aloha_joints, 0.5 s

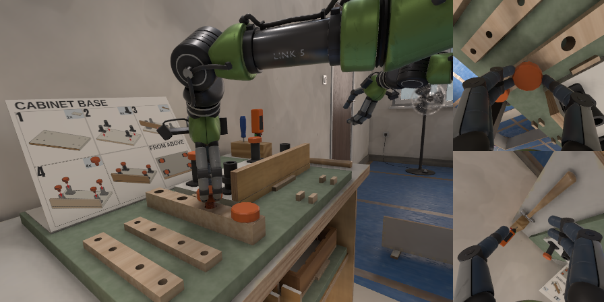R joints 9 -18 111 -67 -29 -90, 524 -357 1020, 68 -21 -70, -44 66 -62, 63, tips 0 -41 145, 12 40 147, -12 40 147. L joints 12 18 73 32 -69 120, 614 284 921, -3 3 -100, 74 -67 -4, 41, tips 0 29 145, 12 -29 146, -12 -29 146. Torso joints 782. Base. Camera 287 613 1077, 63 -75 -18, -77 -64 -6
[0.211, 0.316, 1.272, 0.557, -1.211, 2.099, 0.32, 0.000, 0.029, 0.145, 0.012, -0.029, 0.146, -0.012, -0.029, 0.146, 0.163, -0.317, 1.936, -1.177, -0.505, -1.577, 0.50, 0.000, -0.041, 0.145, 0.012, 0.040, 0.147, -0.012, 0.040, 0.147, 0.782, 0.000, 0.000, 0.000]

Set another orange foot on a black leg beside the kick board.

[0.094, 0.315, 1.478, 0.479, -1.334, 2.313, 0.20, 0.000, 0.013, 0.141, 0.012, -0.015, 0.143, -0.012, -0.015, 0.143, 0.164, -0.316, 1.936, -1.177, -0.504, -1.577, 0.50, 0.000, -0.041, 0.145, 0.012, 0.041, 0.146, -0.012, 0.040, 0.147, 0.782, 0.000, 0.000, 0.000]
